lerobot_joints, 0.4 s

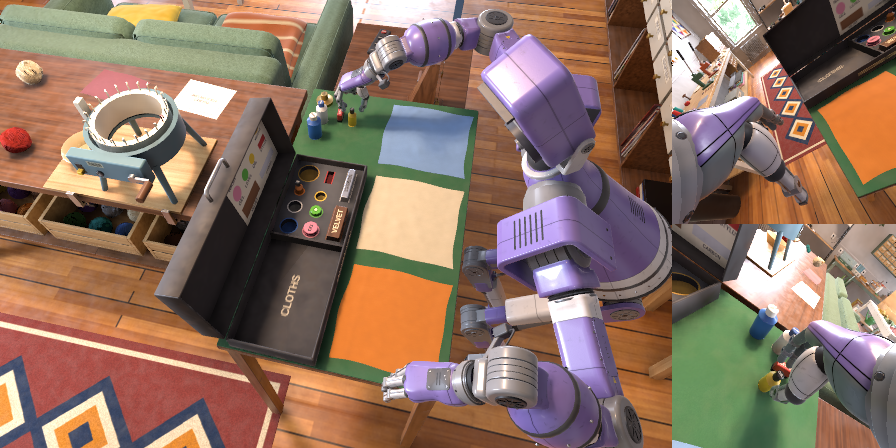R joints 128 71 -90 102 -112 61 -140, 587 -343 73, 0 0 -100, 100 -5 0, 37, tips 15 21 124, 24 73 126, 6 73 126, -10 40 66. L joints -15 67 96 118 93 -97 4, 325 482 208, 0 0 -100, -100 0 0, 96, tips 15 12 123, 21 -106 124, 4 -106 125, -13 -107 122. Torso joints 271. Base. Camera 401 717 1096, 13 -53 -84, -98 -18 -4
{"right_j1.pos": 127.8, "right_j2.pos": 70.9, "right_j3.pos": -90.5, "right_j4.pos": 102.5, "right_j5.pos": -112.0, "right_j6.pos": 61.4, "right_j7.pos": -139.8, "right_grip.pos": 38, "right_thumb_x.pos": 15.1, "right_thumb_y.pos": 21.0, "right_thumb_z.pos": 124.5, "right_index_x.pos": 23.6, "right_index_y.pos": 72.8, "right_index_z.pos": 125.8, "right_middle_x.pos": 6.0, "right_middle_y.pos": 72.8, "right_middle_z.pos": 125.7, "right_ring_x.pos": -9.9, "right_ring_y.pos": 40.4, "right_ring_z.pos": 66.0, "left_j1.pos": -15.3, "left_j2.pos": 66.5, "left_j3.pos": 96.3, "left_j4.pos": 117.7, "left_j5.pos": 93.1, "left_j6.pos": -97.3, "left_j7.pos": 4.4, "left_grip.pos": 100, "left_thumb_x.pos": 15.0, "left_thumb_y.pos": 12.0, "left_thumb_z.pos": 123.1, "left_index_x.pos": 21.1, "left_index_y.pos": -105.7, "left_index_z.pos": 124.2, "left_middle_x.pos": 4.0, "left_middle_y.pos": -106.2, "left_middle_z.pos": 125.3, "left_ring_x.pos": -12.6, "left_ring_y.pos": -106.9, "left_ring_z.pos": 121.5, "t1.pos": 270.8, "forward.pos": 0.0, "left.pos": 0.0, "turn_left.pos": 0.0}

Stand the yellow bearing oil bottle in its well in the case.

{"right_j1.pos": 124.7, "right_j2.pos": 70.8, "right_j3.pos": -91.6, "right_j4.pos": 102.1, "right_j5.pos": -114.6, "right_j6.pos": 57.9, "right_j7.pos": -138.3, "right_grip.pos": 38, "right_thumb_x.pos": 14.8, "right_thumb_y.pos": 21.1, "right_thumb_z.pos": 124.5, "right_index_x.pos": 24.0, "right_index_y.pos": 72.6, "right_index_z.pos": 125.8, "right_middle_x.pos": 6.0, "right_middle_y.pos": 72.8, "right_middle_z.pos": 125.6, "right_ring_x.pos": -9.9, "right_ring_y.pos": 40.4, "right_ring_z.pos": 66.1, "left_j1.pos": -15.3, "left_j2.pos": 66.5, "left_j3.pos": 96.3, "left_j4.pos": 117.7, "left_j5.pos": 93.1, "left_j6.pos": -97.3, "left_j7.pos": 4.4, "left_grip.pos": 100, "left_thumb_x.pos": 15.0, "left_thumb_y.pos": 12.0, "left_thumb_z.pos": 123.1, "left_index_x.pos": 21.1, "left_index_y.pos": -105.7, "left_index_z.pos": 124.2, "left_middle_x.pos": 4.0, "left_middle_y.pos": -106.2, "left_middle_z.pos": 125.3, "left_ring_x.pos": -12.6, "left_ring_y.pos": -106.9, "left_ring_z.pos": 121.5, "t1.pos": 270.9, "forward.pos": 0.0, "left.pos": -0.1, "turn_left.pos": 0.0}
